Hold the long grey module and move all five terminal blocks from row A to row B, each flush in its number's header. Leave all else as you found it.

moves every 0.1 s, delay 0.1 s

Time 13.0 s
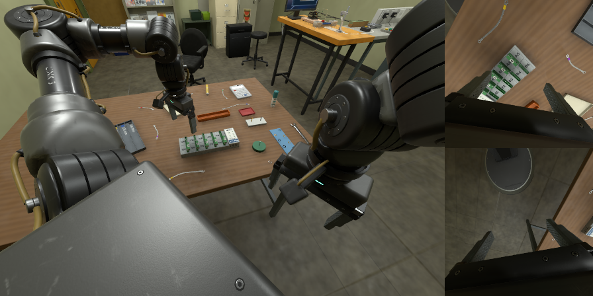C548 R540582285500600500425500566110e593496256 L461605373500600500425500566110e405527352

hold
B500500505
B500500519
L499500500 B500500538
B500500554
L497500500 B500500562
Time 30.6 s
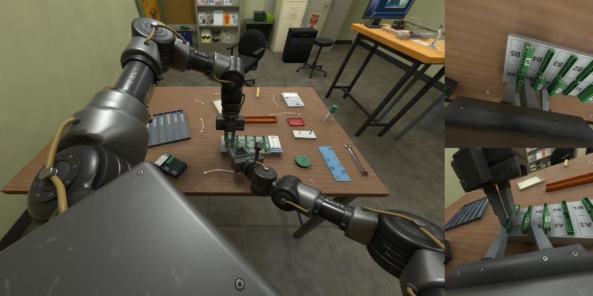C548 R513629365466532588594511532049e591591270 L507629369499597474600500498014e453536371

L501488502
L501482502
L501479502
L501483502
hold
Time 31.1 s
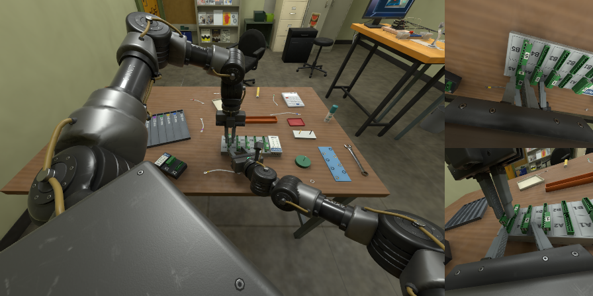C548 R513629365466532589594511532050e591591271 L507622369500597475600500498014e452532371

L500504504
hold
hold
L504502506
L509503512e512497499
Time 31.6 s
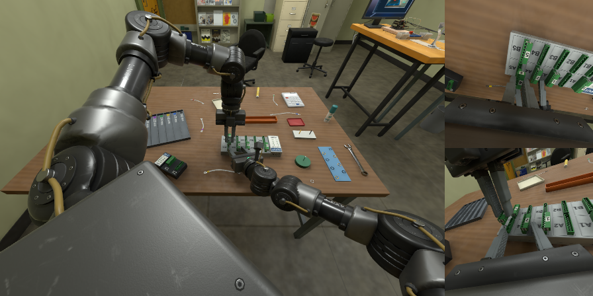C548 R514629365466532589594511532050e591591270 L507622370499597474600500498014e453532370

L516503519
L521503524
L521503525501500500500
L518505522
L511509514
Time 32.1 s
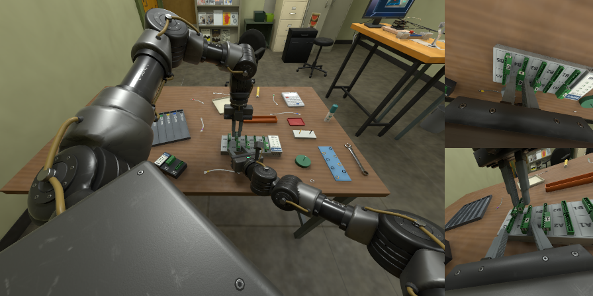C548 R513628365466532589594511532049e591591270 L516622379499597475600500498014e466532370

L504513507
L500511503
hold
hold
hold
hold
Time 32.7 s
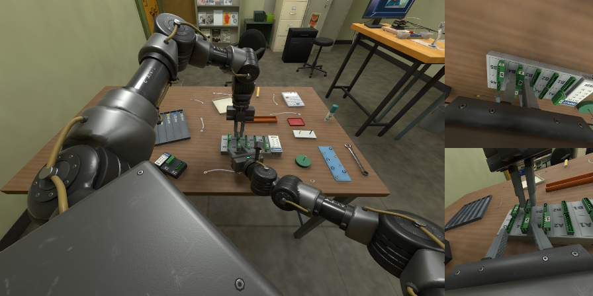C548 R513628365466532589594511532049e591591270 L517625380499597475600500498014e467534370

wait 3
L501504503500500500500
L501507503
L500510503
L501512503
L501513503
L501513503
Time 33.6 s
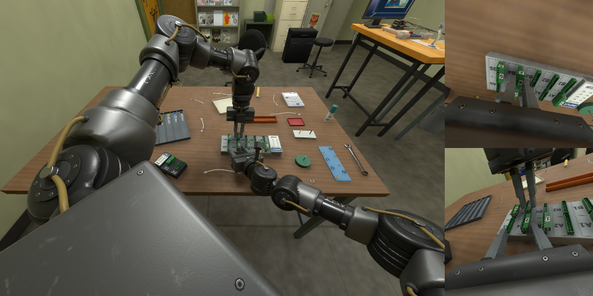C548 R514628365466532589594511532050e591591271 L517627381499597475600500498014e468535370

hold
hold
L500507503
L500503503499500499510
L500502503499500499506
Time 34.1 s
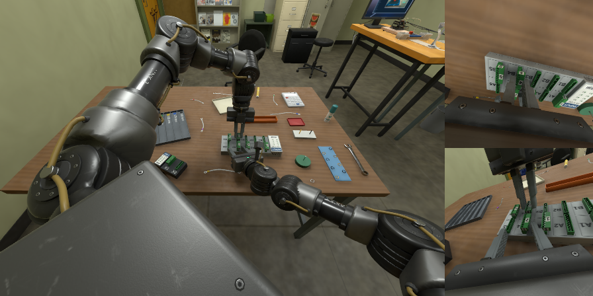C548 R513628365466532589594511532050e591591270 L517627381499597475600500498014e468535370

hold
hold
L500501502
L501494503
L502488502
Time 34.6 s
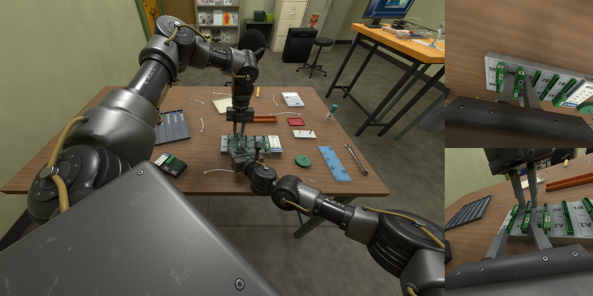C548 R513628365466532588594511532049e591591270 L517626381500597475600500498020e467534370

L506490499
L509497496
L508506497499500501500
L504511500
L501514502499500500500
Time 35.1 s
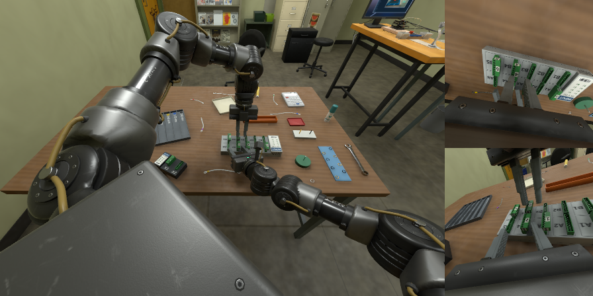C548 R513628365466532588594511532049e591591270 L520624379499597474600500498020e469534370

L500515503
L499518502
L499522503
L499522503
hold
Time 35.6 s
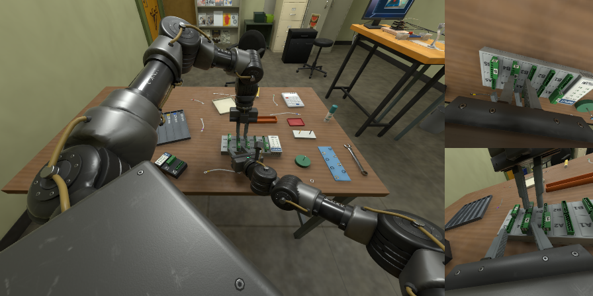C548 R514629366466532589594511532050e591591271 L520626380499597475600500498020e471536371

hold
R501514499494500500500 L500506502e497498500
R501506499496500499500 L500495501
R501492499 L504490496
R505479499498500500500 L508489488
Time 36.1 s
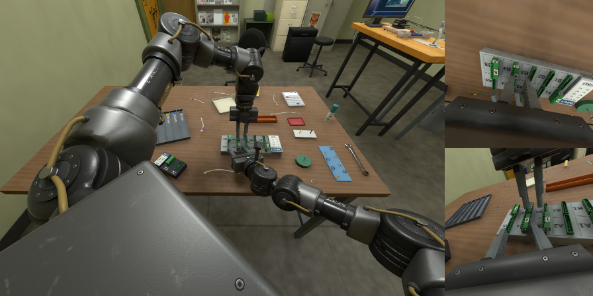C548 R514628363467534588594509532050e592589269 L520624377499596474600500498020e469533368

R521477499 L511492483
R539490497 L511497482500500500504
R545499498 L511501485
R539502499 L509504488500500500505
R522510500e512499492 L506504491
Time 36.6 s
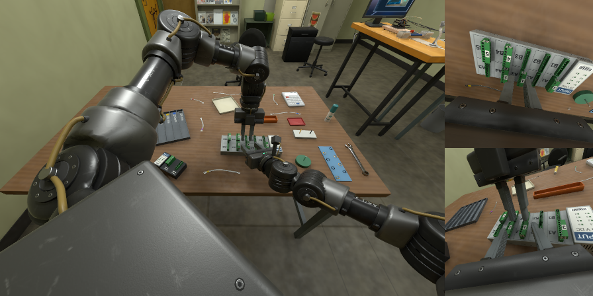C548 R530622363467534588594510532050e604584264 L525623370499597474600500498025e471532368

R507517500 L503504493
R498520500499500501500 L502507496
R499520500498500501500 L501511498
R500518499497500502500 L500512500
R501519498496500502500 L500511500
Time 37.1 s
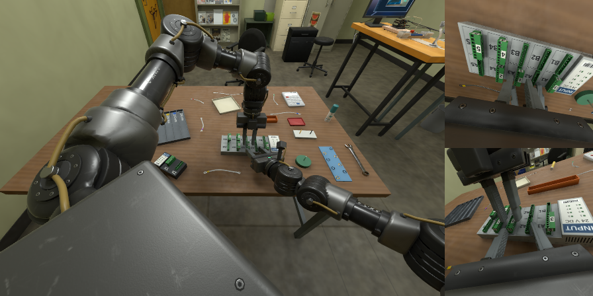C548 R532628364466534588594512532049e604588264 L527627368500597474600500498025e472535369

R500521498495500501500 L500508501
hold
hold
L501502503499500500475
hold
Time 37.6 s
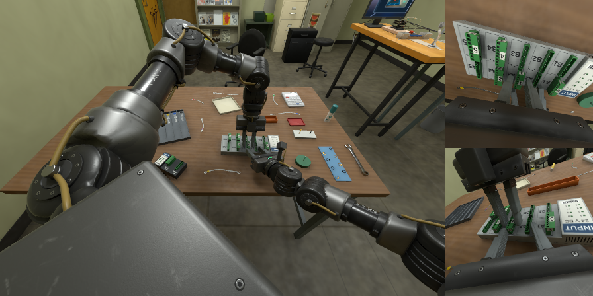C548 R532628364466532588594511532049e604588264 L527628369500597474600500498025e473536370

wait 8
L502502502
hold
L502502502500500500500
hold
hold
L502500502
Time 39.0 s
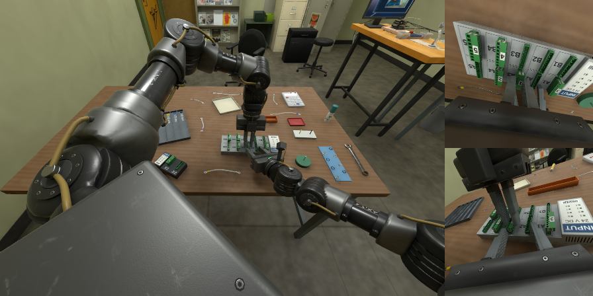C548 R532628364466532588594511532049e604588264 L527628369499597474600500498014e473536369

L501498502
L501493502
L501488502
L501482502
L502478502
L502481502
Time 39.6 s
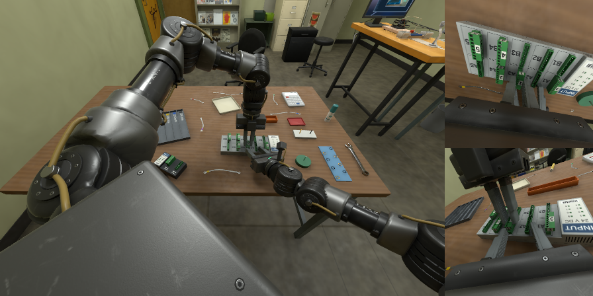C548 R532628364466532588594511532049e604588264 L527623368500597474600499498014e472533369

L500496502
hold
hold
hold
hold
